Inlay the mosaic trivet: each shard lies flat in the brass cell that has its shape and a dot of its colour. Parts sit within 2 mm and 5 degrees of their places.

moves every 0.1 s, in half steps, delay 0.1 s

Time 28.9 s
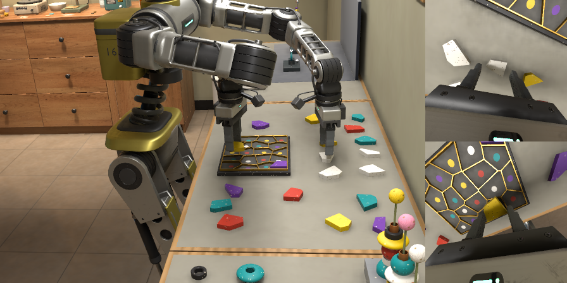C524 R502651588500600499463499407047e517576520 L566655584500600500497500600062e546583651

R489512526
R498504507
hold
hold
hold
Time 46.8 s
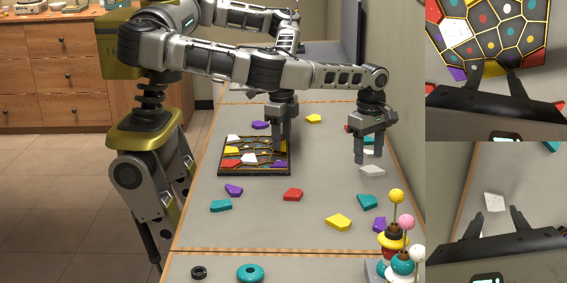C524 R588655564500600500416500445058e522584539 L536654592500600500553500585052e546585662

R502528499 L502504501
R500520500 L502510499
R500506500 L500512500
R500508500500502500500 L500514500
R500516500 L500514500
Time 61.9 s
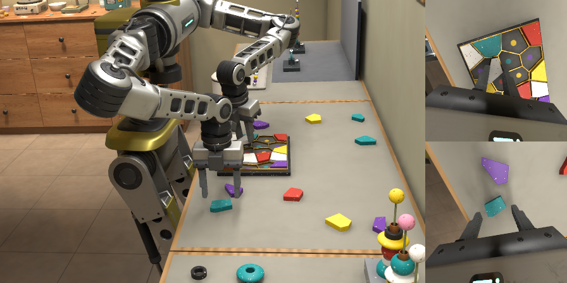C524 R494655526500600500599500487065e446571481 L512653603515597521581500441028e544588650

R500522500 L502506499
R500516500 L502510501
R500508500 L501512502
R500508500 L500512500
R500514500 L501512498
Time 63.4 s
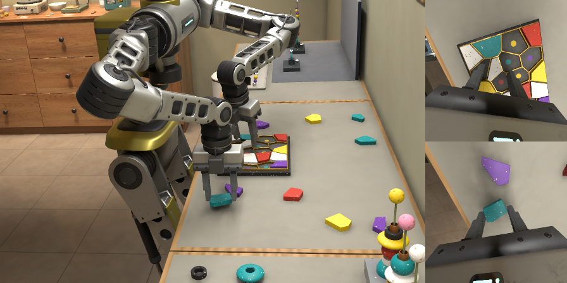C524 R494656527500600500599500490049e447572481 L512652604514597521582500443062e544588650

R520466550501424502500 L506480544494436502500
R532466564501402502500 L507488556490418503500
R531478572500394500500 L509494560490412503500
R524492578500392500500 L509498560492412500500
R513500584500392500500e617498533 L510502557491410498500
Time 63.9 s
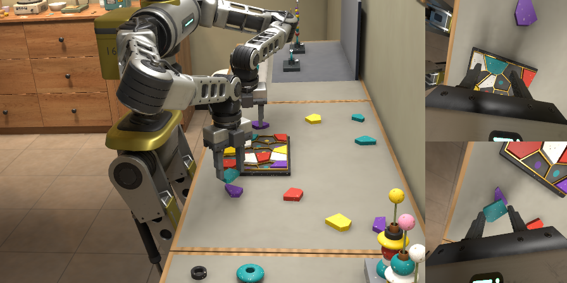C524 R500649543500600500574500567049e465571482 L514648618498598518600500509063e545589670

R507500585500392500500 L512502557491410496500
R499500584500392500500 L512500559492410494500
R491500579500392500500 L512500559493412491500e457492597
R490500576502392499500 L512506559493412491500e448490596
R490502574500392500500 L514514558496410493500e441494587
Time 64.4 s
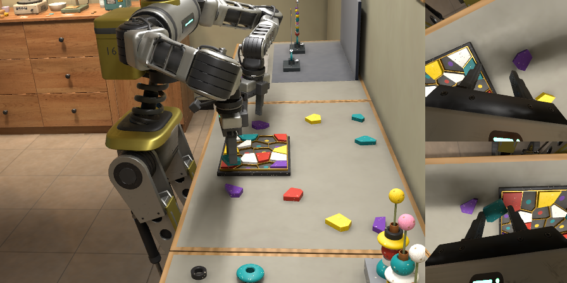C524 R501649565500600500480500598049e496572495 L517649634493600505558500581063e536589699

R496510576500392500500 L517522560498410492500e438494576
R506518573500396500500 L516528558499414490500e441492564
R508520558500418500500 L511524547500432492500
R505518540500444500500 L507516531501454496500
R501510518500472500500 L504508515501476498500
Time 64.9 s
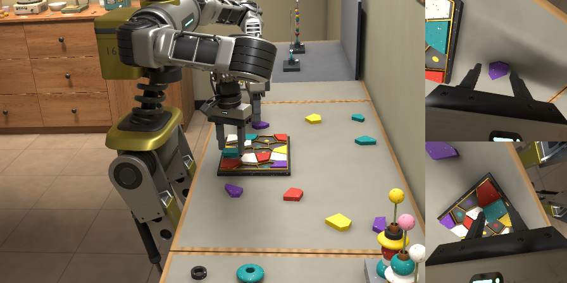C524 R501652584500600499411500545049e515572517 L521655648499600500487500599063e520587719

R499502504502492499500
R500500500
R500500500500500500500
hold
L500502500
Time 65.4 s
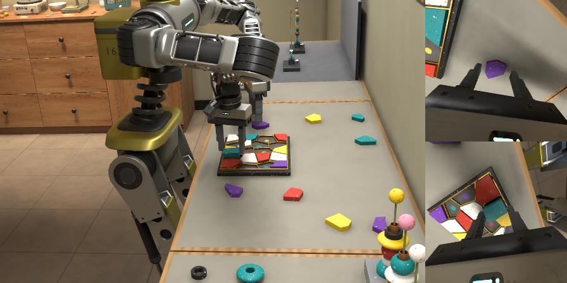C524 R501653585500600500407500537049e517572520 L522655650500600500481500598063e518587720

R500502500 L500514500
R499506498 L498524501
R499510498 L498518501
R500512500 L500508500
R500510500 L500508500
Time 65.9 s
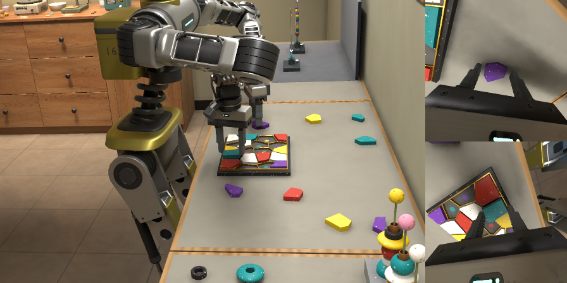C524 R501655585500600500407500538049e517573520 L522659650500600500481500598063e518589720

R500506500 L500514500
R500504500 L500512500
R500504500500500500510 L500506500500500500476
R500502500500500500507
hold
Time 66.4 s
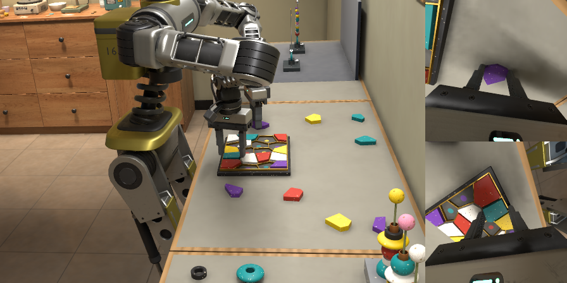C524 R501657585500600500407500538058e517574520 L521661650500600500481500598048e518590720

hold
R500496500 L500498500
R500482500 L500482500
R499466498500502500496 L501464498500504500500
R500464484500520500500 L505460482500522500500
R500470465500542500500 L510464462500542500500
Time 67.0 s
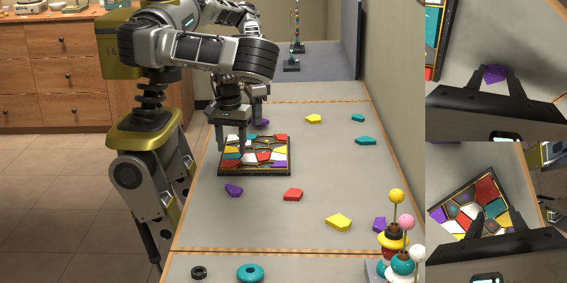C524 R501653585500600500408500538052e517572519 L522657649500600500482500598048e518588720

R503484445500566500500 L518464439500568500500e560498446
R501496431500586500500e440498421 L522466423500588500500e571496426
R499500423500594500500e427500417 L524480416500596500500e568498417
R501500423500594500500e417502419 L524494416499598498500e558498417
R503502422500594500500e409506428 L524500416499598498500
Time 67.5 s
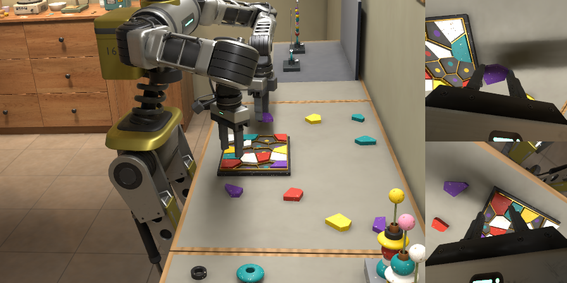C524 R501648569500600500451500587052e503570501 L526649632500600500548500588048e533588704

R503508422500594500500e405506435 L524502416500598500500
R501520423500594500500e406508447 L524510416498600501500
R500530427500590500500 L523518421498596501500
R498528442500572500500 L518520437500576500500
R499520461500548500500 L513518457499552498500
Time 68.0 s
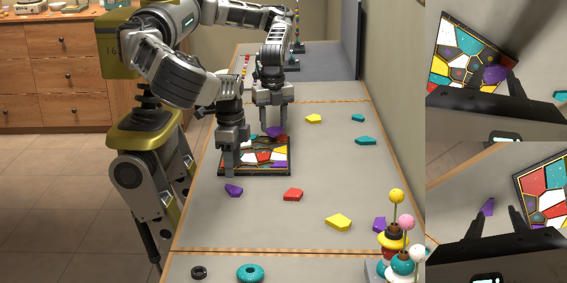C524 R502652548500600500537500593052e477572485 L533651609500600500599500514048e544586680

R501510481500524500500 L507512479498526499500
L502504493
R502500499 L500500500
L500498500500500500500
hold
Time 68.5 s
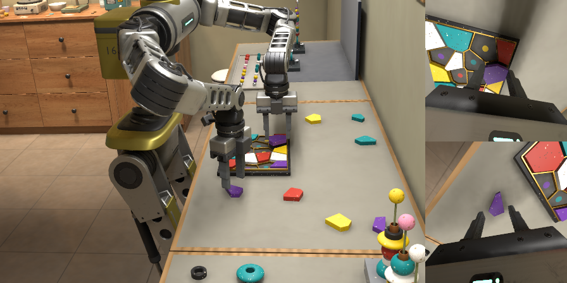C524 R501655543500600500557500582052e471573483 L534654603500600500599500490048e545587674

R500502500 L500500500
R500512500 L500508500
R498522499 L502516501
R498524499 L502518501
R500520500 L500516500
R500512500 L498512501
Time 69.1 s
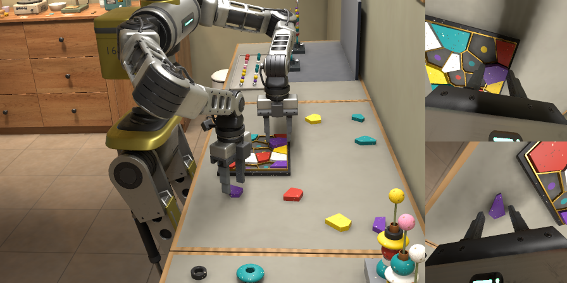C524 R501659543500600500557500582052e472575484 L535656604500600500599500490048e545588674

R500506500500500500475 L500506500500500500510
L500502500500498500506
L500500500
hold
R500498500 L500496500
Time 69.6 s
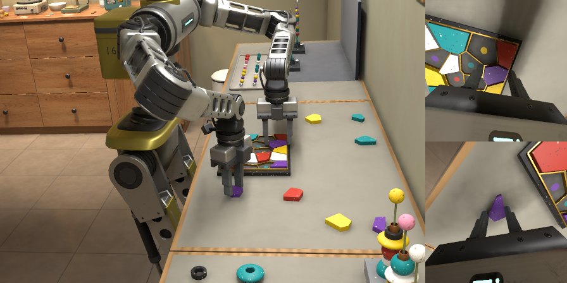C524 R501661543500600500557500582036e472576484 L534658604500600500600500490054e544589674

R500482500 L500482500
R501464504500504500500 L504466501500504500505
R501456525500518500500 L526458503500518500500
R500456550500536500500 L551462504500534500500
R502464581500556500500 L579478509500554500500
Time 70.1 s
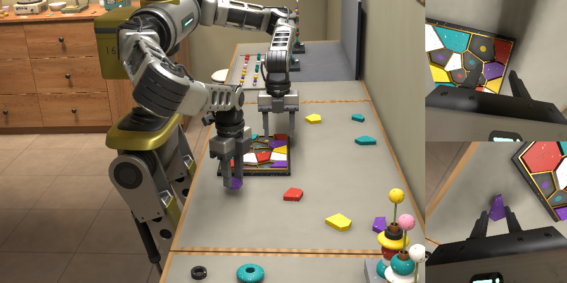C524 R501654545500600500562500578036e473574484 L537651604500600500599500484059e545586675

R501476601500572500500 L601492511500570500500
R500488612500580500500 L611500512500576500500
R499496616502584499500 L615500511500580500500
R499500616502586499500e596552606 L615500509500582500500
R499500616502586499500e581550612 L615500511499580498500
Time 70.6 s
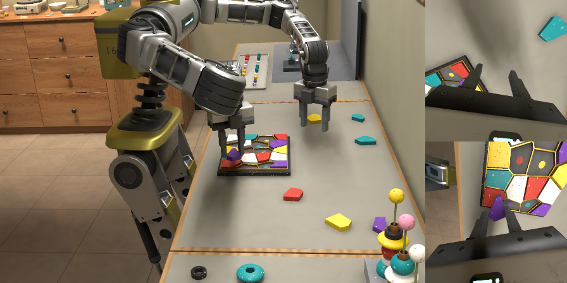C524 R502649572500600499597500524036e501583501 L564649606500600500570500429059e546580675

R501506614502584499500e562550616 L613512512499580498500
R500512610502580499500e540554613 L609524511499578498500
R501518591502566499500 L590530508502564499500
R499522565502548499500 L564528507501546498500
R499516534502526499500 L534520503499526498500
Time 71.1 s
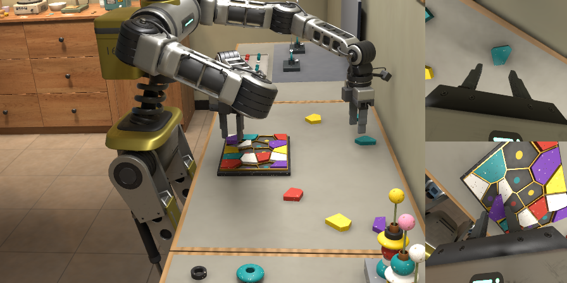C524 R502651602500600500588500452036e516597531 L594653609499600500508500400059e547582662

R499506513500510500500
R501502502500502500500
L500500500
hold
R499502498 L500512500
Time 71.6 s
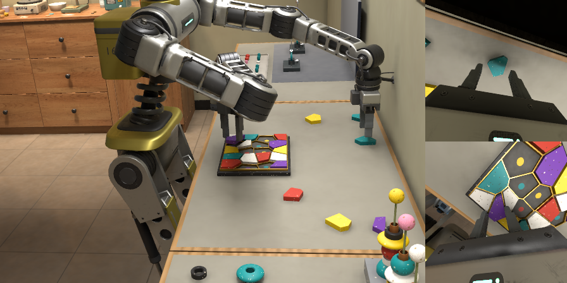C524 R502653606500600500581500441036e516600535 L598655609500600500496500400059e546583657

R499504498 L500524500
R499508498 L499522498
R500512500
R500512500 L500508500
R500508500 L500514500
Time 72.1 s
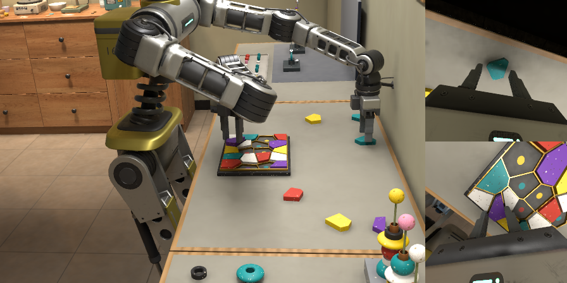C524 R502655606500600500581500441036e516600535 L598659609500600500497500400059e546585656

R500506500 L500514500
R500504500500498500510 L500506500500500500476
R500502500500498500507
hold
hold
